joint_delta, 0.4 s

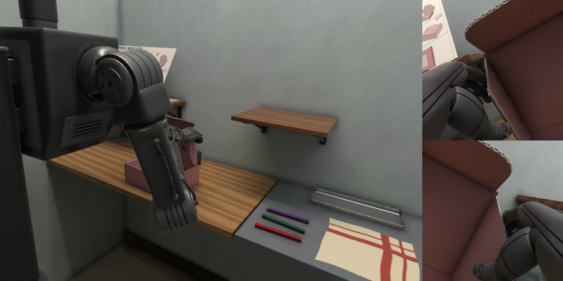R joints 9 15 -36 116 -36 -59 67, 540 -86 206, 64 11 -76, 76 -27 59, 41, tips 13 14 104, 17 70 105, 3 64 105, -10 65 102, -23 67 91. L joints 40 52 -68 113 -20 -46 100, 570 153 206, 59 -27 -76, -80 -7 -59, 42, tips 13 -14 104, 18 -72 105, 4 -64 106, -10 -65 102, -23 -67 92. Torso joints 823. Base. Camera -332 -563 528, 87 39 -29, 42 -90 7

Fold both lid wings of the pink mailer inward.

R531635483501671670477493t500505500i501495500m500500499r500500500l500501501 L512542501432440769549496t500500500i501509500m500500500r500500500 B500500500
